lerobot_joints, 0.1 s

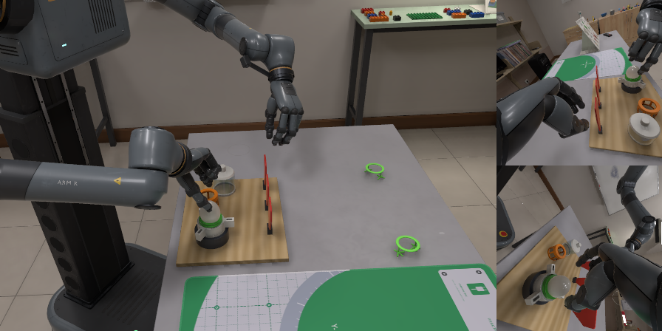R joints 27 57 -51 97 -75 49 74, 462 -82 883, 36 23 -90, -41 91 7, 43, tips 17 6 123, 27 87 125, 6 44 76, -13 40 67. L joints 11 56 -30 117 67 -50 9, 504 159 903, -15 -30 -94, -83 56 -5, 22, tips 17 -27 124, 25 -66 125, 6 -66 125, -13 -41 67. Torso joints 720. Camera 888 -680 1426, -40 73 -55, 89 46 -4
{"right_j1.pos": 26.6, "right_j2.pos": 57.4, "right_j3.pos": -50.6, "right_j4.pos": 97.2, "right_j5.pos": -75.3, "right_j6.pos": 48.5, "right_j7.pos": 74.1, "right_grip.pos": 45, "right_thumb_x.pos": 16.8, "right_thumb_y.pos": 5.8, "right_thumb_z.pos": 123.4, "right_index_x.pos": 27.2, "right_index_y.pos": 86.5, "right_index_z.pos": 125.2, "right_middle_x.pos": 5.6, "right_middle_y.pos": 43.6, "right_middle_z.pos": 76.0, "right_ring_x.pos": -13.1, "right_ring_y.pos": 40.4, "right_ring_z.pos": 66.7, "left_j1.pos": 11.1, "left_j2.pos": 56.1, "left_j3.pos": -29.7, "left_j4.pos": 116.6, "left_j5.pos": 67.2, "left_j6.pos": -49.6, "left_j7.pos": 8.9, "left_grip.pos": 23, "left_thumb_x.pos": 16.9, "left_thumb_y.pos": -27.4, "left_thumb_z.pos": 123.5, "left_index_x.pos": 25.2, "left_index_y.pos": -66.0, "left_index_z.pos": 124.9, "left_middle_x.pos": 5.6, "left_middle_y.pos": -66.0, "left_middle_z.pos": 124.6, "left_ring_x.pos": -13.1, "left_ring_y.pos": -40.5, "left_ring_z.pos": 66.7, "t1.pos": 720.4}

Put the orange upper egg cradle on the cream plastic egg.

{"right_j1.pos": 30.5, "right_j2.pos": 55.1, "right_j3.pos": -54.8, "right_j4.pos": 100.3, "right_j5.pos": -80.3, "right_j6.pos": 49.1, "right_j7.pos": 81.2, "right_grip.pos": 45, "right_thumb_x.pos": 17.2, "right_thumb_y.pos": 5.8, "right_thumb_z.pos": 123.4, "right_index_x.pos": 26.9, "right_index_y.pos": 86.8, "right_index_z.pos": 125.2, "right_middle_x.pos": 5.6, "right_middle_y.pos": 43.6, "right_middle_z.pos": 74.7, "right_ring_x.pos": -13.1, "right_ring_y.pos": 40.4, "right_ring_z.pos": 66.8, "left_j1.pos": 11.1, "left_j2.pos": 56.1, "left_j3.pos": -29.7, "left_j4.pos": 116.5, "left_j5.pos": 67.3, "left_j6.pos": -49.6, "left_j7.pos": 8.8, "left_grip.pos": 23, "left_thumb_x.pos": 16.9, "left_thumb_y.pos": -27.1, "left_thumb_z.pos": 123.6, "left_index_x.pos": 25.3, "left_index_y.pos": -65.9, "left_index_z.pos": 124.6, "left_middle_x.pos": 5.6, "left_middle_y.pos": -65.7, "left_middle_z.pos": 124.3, "left_ring_x.pos": -13.2, "left_ring_y.pos": -40.5, "left_ring_z.pos": 66.8, "t1.pos": 720.3}
